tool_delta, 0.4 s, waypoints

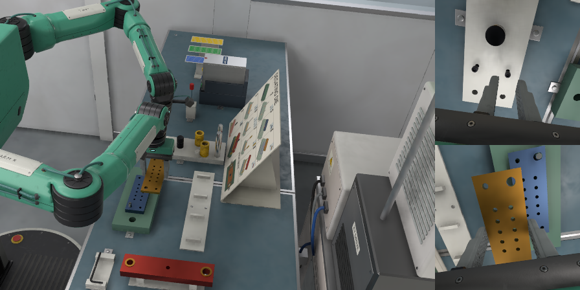R -118 959 1020, 2 100 -1, -100 2 9, 56. L -118 992 1237, 0 100 0, -9 0 -100, 25. Base. Camera 1070, 5 63 77, 100 -7 0

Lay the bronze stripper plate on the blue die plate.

R521545525499500500490 L500500500 B500500500
